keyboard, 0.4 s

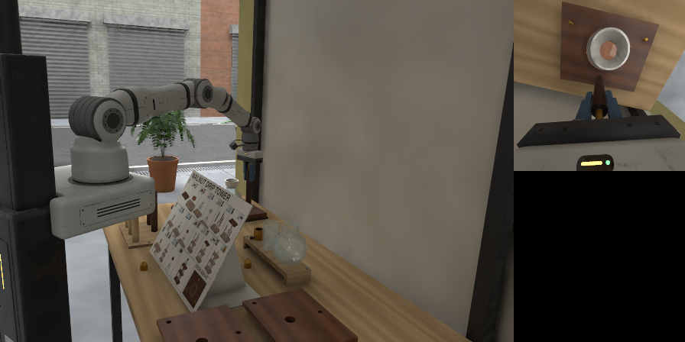R -19 424 1737, 0 100 0, -71 0 71, 23. Base. Camera 1293, 1 22 98, 100 -3 0

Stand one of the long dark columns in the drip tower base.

> f1 w1 e13 x6
